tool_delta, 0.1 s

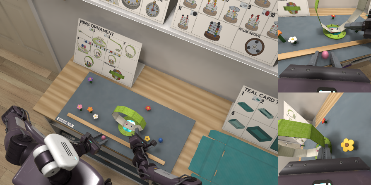R -24 1555 621, -8 42 90, 57 76 -31, 1. L -214 1571 586, 58 58 57, 70 1 -72, 40. Base. Camera 2398, -1 87 48, 100 1 0

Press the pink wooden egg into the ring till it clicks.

R500500500500500500499 L500500500500500500460 B500500500
